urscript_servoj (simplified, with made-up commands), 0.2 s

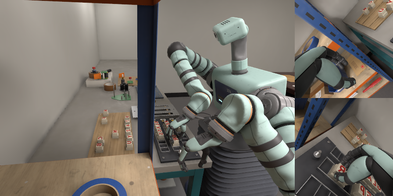R joints 138 14 -104 107 99 -82 152, 419 119 39, 0 1 -100, 100 -1 0, 17, tips 13 25 104, 18 54 105, 4 55 105. L joints 29 61 22 134 113 -136 85, 448 349 121, 0 0 -100, -100 0 0, 34, tips 13 -16 104, 18 -63 106, 4 -63 105. Torso joints 137. Base. Camera 637 689 470, -14 -92 -37, -99 15 2
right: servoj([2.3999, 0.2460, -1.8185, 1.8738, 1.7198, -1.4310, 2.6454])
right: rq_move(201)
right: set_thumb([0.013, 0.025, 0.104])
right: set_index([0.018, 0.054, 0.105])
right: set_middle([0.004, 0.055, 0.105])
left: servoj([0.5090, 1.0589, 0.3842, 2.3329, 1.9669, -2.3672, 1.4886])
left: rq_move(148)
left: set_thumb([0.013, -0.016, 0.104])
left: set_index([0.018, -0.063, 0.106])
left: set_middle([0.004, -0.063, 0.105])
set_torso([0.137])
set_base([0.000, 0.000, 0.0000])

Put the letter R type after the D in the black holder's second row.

right: servoj([2.3941, 0.2395, -1.8222, 1.8680, 1.7130, -1.4293, 2.6469])
right: rq_move(248)
right: set_thumb([0.014, 0.035, 0.101])
right: set_index([0.017, 0.048, 0.103])
right: set_middle([0.004, 0.051, 0.104])
left: rq_move(147)
left: set_index([0.018, -0.062, 0.106])
